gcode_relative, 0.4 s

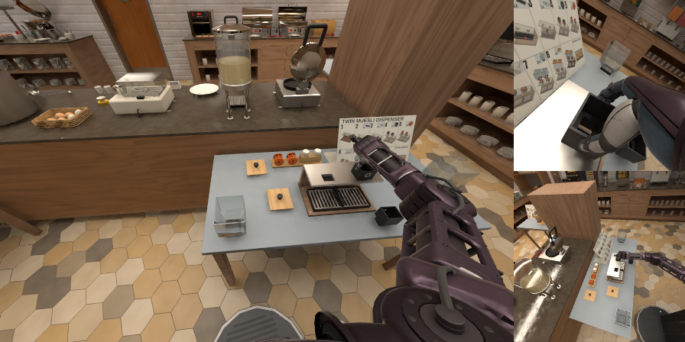R 516 -597 201, 25 -9 -96, -15 -99 6, 60, tips 11 4 104, 19 76 105, 5 76 105, -8 36 47, -18 35 42. Base. Head -14 46. Camera 129 -24 712, 68 -17 -72, -25 -97 0

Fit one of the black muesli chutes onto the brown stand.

G91 G1 X0.3 Y-0.4 Z-0.4 A0.0 B0.0 C0.0 S78.6
M100 (thumb) -0.7 -40.4 0.9
M100 (index) 1.2 23.8 -0.1
M100 (middle) 0.1 24.7 1.2
M100 (ring) 0.1 -0.1 1.2
